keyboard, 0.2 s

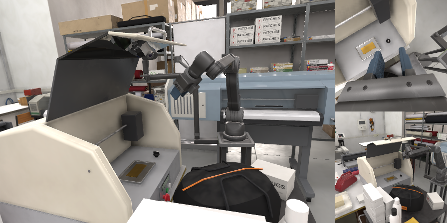R 34 136 816, -50 68 54, 67 -10 74, 34. Camera 461, -2 25 97, 100 6 0

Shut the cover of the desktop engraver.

> d14 r37 s13 i8 q11
